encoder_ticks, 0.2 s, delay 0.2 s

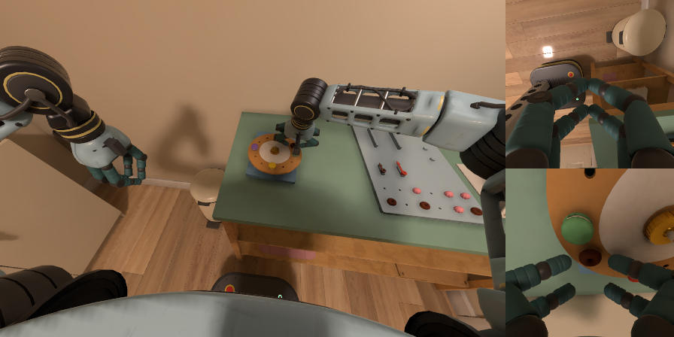R joints 102 27 -106 93 78 -73 -15, 567 -89 46, 38 -4 -92, 11 99 0, 34, tips 19 -25 109, 19 26 110, -19 23 109, -19 -24 109. L joints 114 90 -93 134 -75 104 36, 323 316 126, 0 -1 -100, 98 -17 1, 0, tips 18 5 130, 19 -8 130, -19 -8 130, -19 6 130. Torso joints 563. Base. Camera 127 9 455, 60 6 -80, 11 -99 0
3214,2357,847,3108,2938,1220,1877,34,19,-25,109,19,26,110,-19,23,109,-19,-24,109,3349,3068,987,3572,1198,3234,2461,0,18,5,130,19,-8,130,-19,-8,130,-19,6,130,563,0,0,2048

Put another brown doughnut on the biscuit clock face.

3229,2368,857,3118,2951,1203,1872,34,19,-25,109,19,25,109,-19,25,109,-19,-25,109,3349,3068,987,3572,1198,3234,2461,0,18,2,129,19,-5,129,-19,-4,129,-19,2,129,563,0,0,2048
